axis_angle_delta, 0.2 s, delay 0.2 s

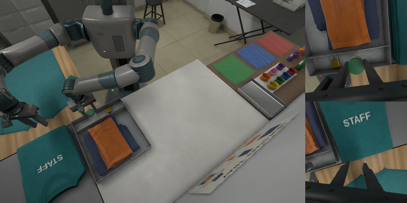R 644 -343 969, 0 0 -100, 13 -99 0, 46. L 543 -120 892, -1 1 -100, 53 -85 -1, 49. Base. Camera 965 236 1715, -52 2 -85, 2 100 1

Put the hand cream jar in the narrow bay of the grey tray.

right position: 0.0 0.0 0.0
left position: 1.4 -2.7 -1.6; rotation: -0.61 -0.79 -0.06 0.5; gripper: 4.5
base: 0.0 0.0 0.0
